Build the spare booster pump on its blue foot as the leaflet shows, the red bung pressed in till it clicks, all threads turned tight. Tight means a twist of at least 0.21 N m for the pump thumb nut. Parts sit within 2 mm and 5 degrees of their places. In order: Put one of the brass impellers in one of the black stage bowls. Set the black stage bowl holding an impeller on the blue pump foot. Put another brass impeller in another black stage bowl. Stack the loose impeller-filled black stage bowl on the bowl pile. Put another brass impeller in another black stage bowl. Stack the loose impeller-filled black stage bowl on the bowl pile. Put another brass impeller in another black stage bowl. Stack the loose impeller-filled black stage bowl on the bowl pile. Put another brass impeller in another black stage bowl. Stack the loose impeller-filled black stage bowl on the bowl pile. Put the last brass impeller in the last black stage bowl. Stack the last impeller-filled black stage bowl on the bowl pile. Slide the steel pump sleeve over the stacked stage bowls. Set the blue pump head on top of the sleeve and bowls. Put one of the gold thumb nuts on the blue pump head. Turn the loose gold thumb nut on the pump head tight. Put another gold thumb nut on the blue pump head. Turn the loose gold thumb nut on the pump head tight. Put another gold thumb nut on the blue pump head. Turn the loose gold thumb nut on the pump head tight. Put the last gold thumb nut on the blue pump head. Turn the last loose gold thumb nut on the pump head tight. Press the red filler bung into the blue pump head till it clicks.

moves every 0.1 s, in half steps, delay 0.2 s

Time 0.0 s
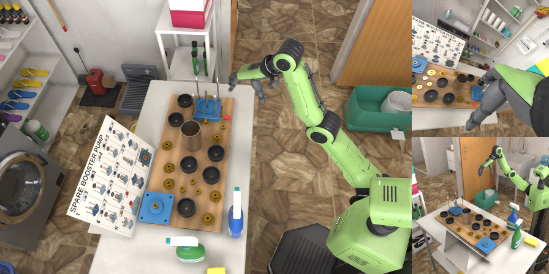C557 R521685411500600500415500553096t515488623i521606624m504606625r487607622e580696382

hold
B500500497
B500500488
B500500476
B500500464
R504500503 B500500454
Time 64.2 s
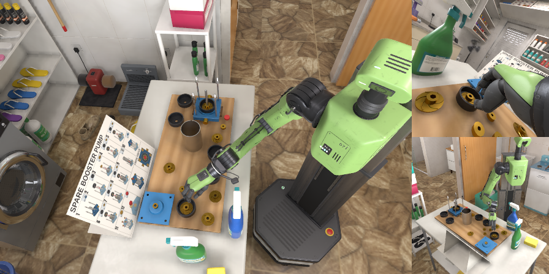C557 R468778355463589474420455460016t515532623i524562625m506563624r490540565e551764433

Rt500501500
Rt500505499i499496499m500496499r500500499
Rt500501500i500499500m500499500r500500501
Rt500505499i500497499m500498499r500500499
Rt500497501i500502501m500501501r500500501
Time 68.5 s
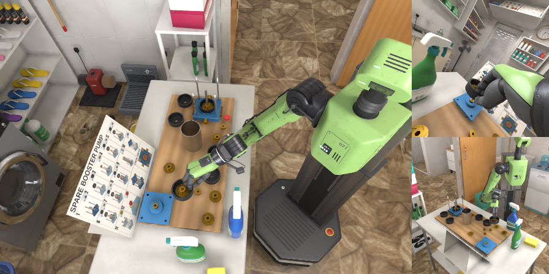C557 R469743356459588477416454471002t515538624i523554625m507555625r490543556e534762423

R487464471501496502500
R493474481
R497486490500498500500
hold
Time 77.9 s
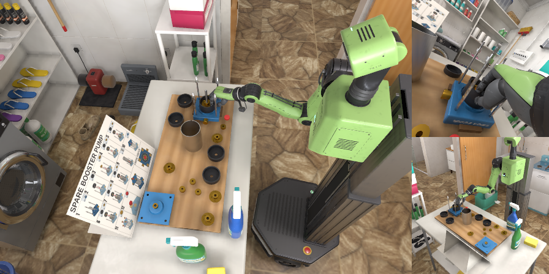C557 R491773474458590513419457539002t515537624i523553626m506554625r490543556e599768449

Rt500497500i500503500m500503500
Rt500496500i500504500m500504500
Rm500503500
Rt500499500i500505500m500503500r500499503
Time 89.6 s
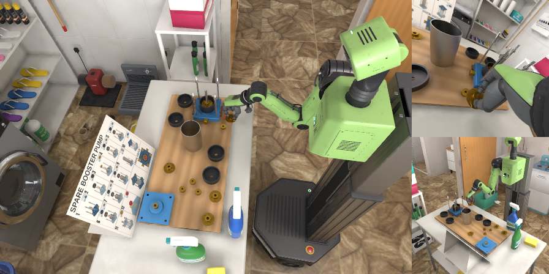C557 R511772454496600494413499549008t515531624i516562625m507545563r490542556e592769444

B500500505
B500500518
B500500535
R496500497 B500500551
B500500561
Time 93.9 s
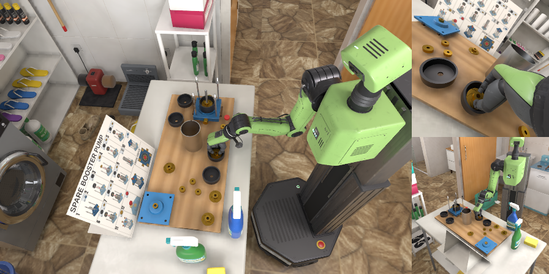C557 R492786414499600493401500512011t516529624i516564626m507545563r490543556e580770436

Rt500499500i500502500m500500502r500498504
Rm500499507r500499505
Rm500498508r500499505
Rt500499500m500498505r500499505
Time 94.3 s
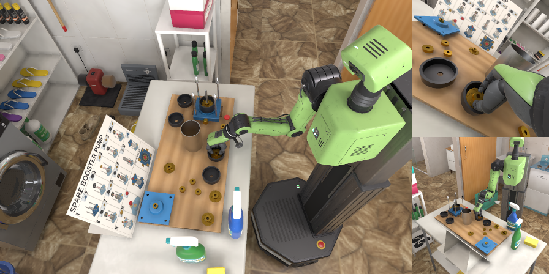C557 R492786414499600493401500512014t516527624i515567626m507545564r490542558e580770436

Rm500499503r500499505
Rm500500502r500499504
Rt499499501m500501503
R500494500
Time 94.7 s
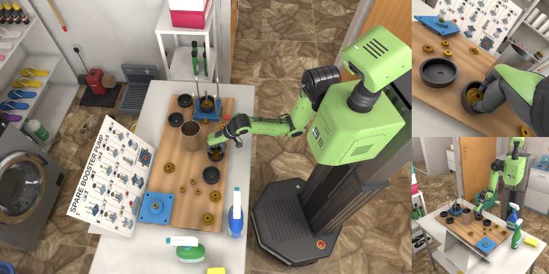C557 R492786414499600493401500512014t516527624i515568626m507542571r490541564e580770436

R502480499
R508468498
R521462496
R528466497
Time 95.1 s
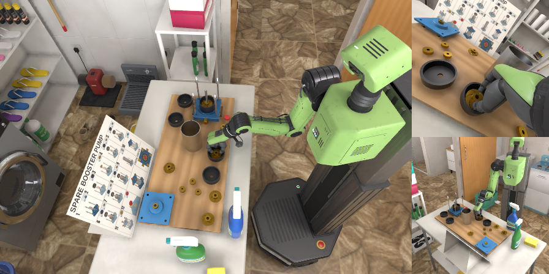C557 R493782414499600493401499512015t515526625i515568626m507543574r490541566e579770435

R525474496500498500500
R517484498
R510492497
R504496498
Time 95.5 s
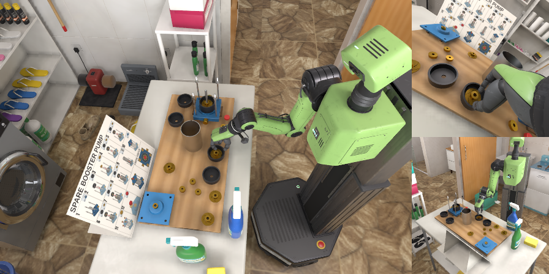C557 R497777413498600493401499512015t515526625i515568626m507543574r490541566e580770435

hold
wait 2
Rt500499500i500502501m499500502
Rt500491501i500511502m499501510
Rt500478501i503523501m498515535
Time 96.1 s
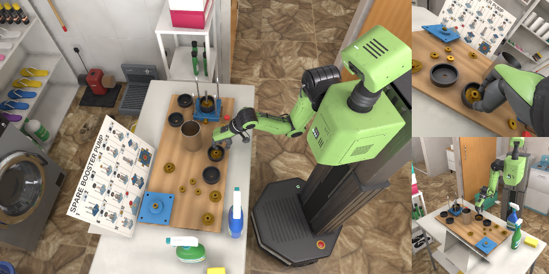C557 R498776413499600493401499512015t515525625i515568626m507543574r490541566e580770435

Rt500468499i507531499m498537547
Rt500471497i506525497m499558539
Ri506516497m502545518
Rm502527502
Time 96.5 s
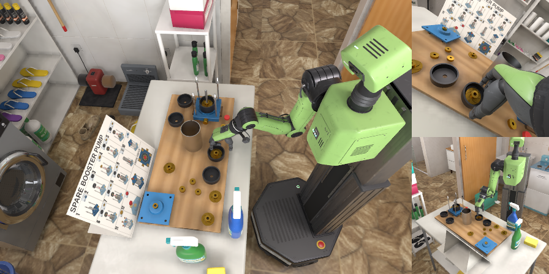C557 R498776413499600493401499512065t515500626i520596627m504565617r490541566e580770435

Rm502512499
Ri500502499
hold
R500500500501500502500
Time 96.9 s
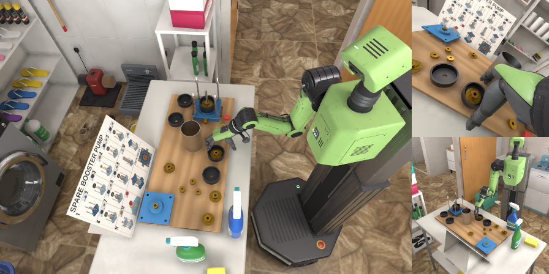C557 R498776413499600493401499511096t515488623i524605625m506605625r490541566e580770435

R499504503501498506500
R497508508502496513500
R497512513504492521500
R500516513503490528500
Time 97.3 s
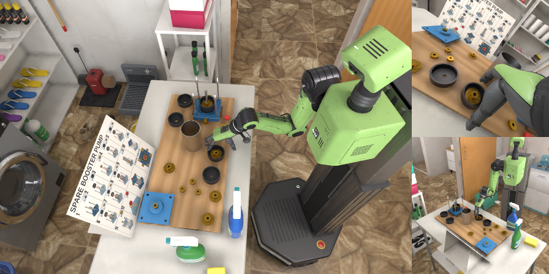C557 R498776414496600493401496510096t515488623i523602626m507607625r490541566e581770436

R505514509502486530500
R510510506501484533500
R514504502498482532500
R519500497499482530500t500510501i501498500m500495500
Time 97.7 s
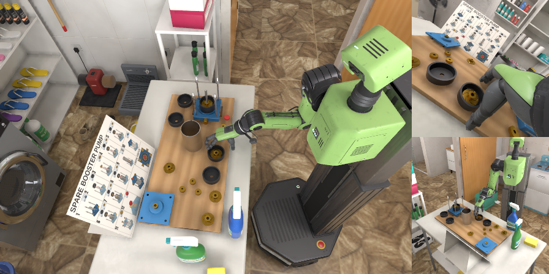C557 R497779416476597494403476501096t515488623i523602626m507607625r490541566e593767444

R520498495498484523500t500517502i501491500m500488500
R520496495497486517500t500515501m500488500
R513498495496492511500t500512500m500488500
R505498497498496505500t500510500i500493499m500488500
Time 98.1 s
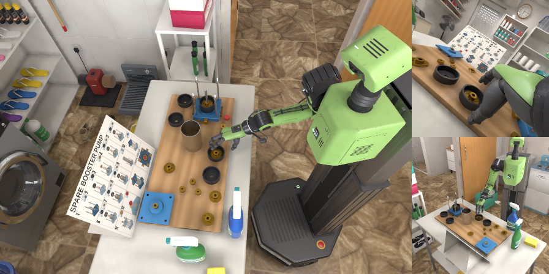C557 R501779415458590488410457489077t515502625i524593627m507596625r490541566e608760455

Rt500513500i500490500m500488500
Rt500513500i500490500m500488500
Rt500510500i500489500m500488500
Rt500509500i500489500m500488500
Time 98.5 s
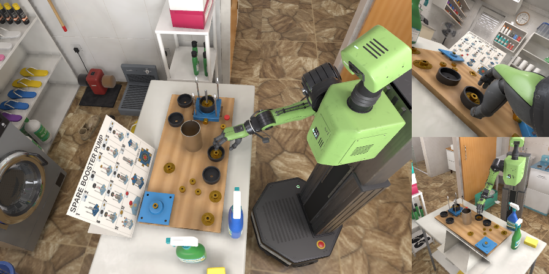C557 R502778415456589487412455488052t515516625i524583626m507582625r490541566e610759456

Rt500509500i500488500m500488500
Rt500509500i500487500m500488500
Rt500501499i500497499m500498499
Rt501507498i499495499m500496499r500500499
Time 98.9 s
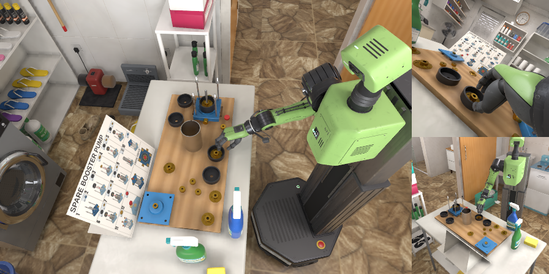C557 R502778415456589487412455488030t515526625i524571626m507569626r490541566e610759456

Rt500500499m500499500r500500501
Rt500505500i499495500m500496500r500500499
Rt500507499i500495499m500495499r500500497
Rt500499501i501499500m500498500r500500501
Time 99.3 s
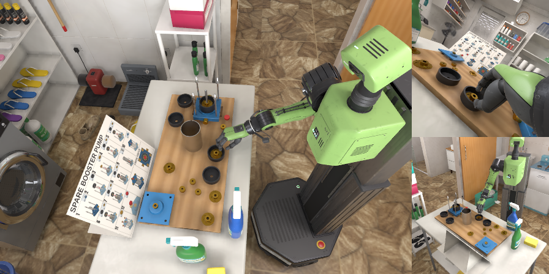C557 R502778415456589487412455488019t515530623i523565625m507564625r490540566e610759456

Rt500499500r500500501
R500506500t500497501r500500502
R500520500t500502500m500499500
R500532500t501506499i499498500m500497499r500500498
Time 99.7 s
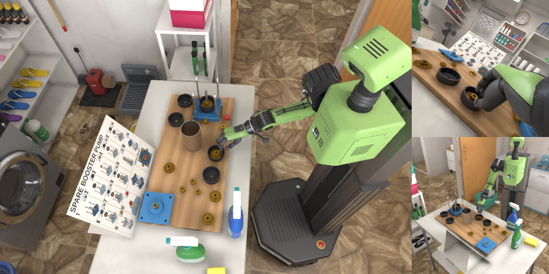C557 R502778415456589487412455488016t515532624i524563625m507562625r490540566e610759456

R500534500t500499500i500499500m500501500r500500501
R502528499r500500501
R502518499
R500508500
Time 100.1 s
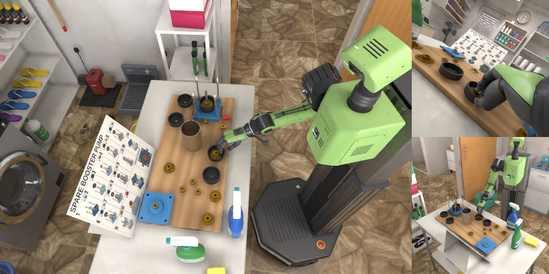C557 R502785415456589487412455488014t515533624i524562625m507562625r490540566e612760453

hold
hold
Rt500501500i500499500m500498500
Rt500504500i500496500m500496500
Rm500496500
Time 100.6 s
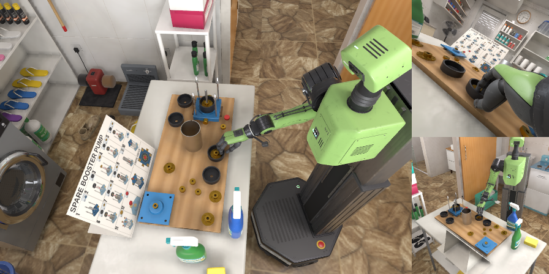C557 R502787415456589487412455488016t515531624i524562625m507562625r490540566e612760453

Rt500504500i500496500m500495500
Rt500503500i500496500
Rt500503500
Rt500502499i499499499r500500499
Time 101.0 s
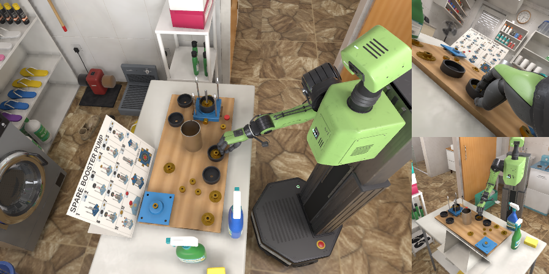C557 R502786415456589487412455488007t515535624i524558625m507557625r490540566e612760453

Rt501506498i499498499m499497498r500500497
Rt501507498i499497499
Ri499496499m500496498r500500497
Rr500500497
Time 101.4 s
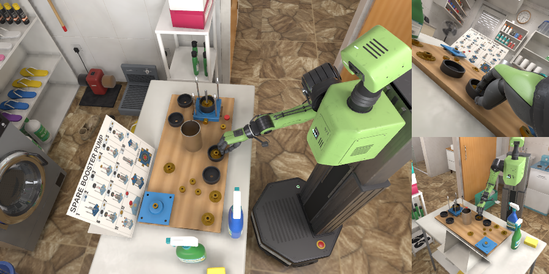C557 R502787415456589487412455488003t515538623i524556625m506556625r490541564e612760453

Rt500506498i499496499
Rr500500497
Rt500507498m499496499r500500497
R499488498t501508497i499495498m499495498
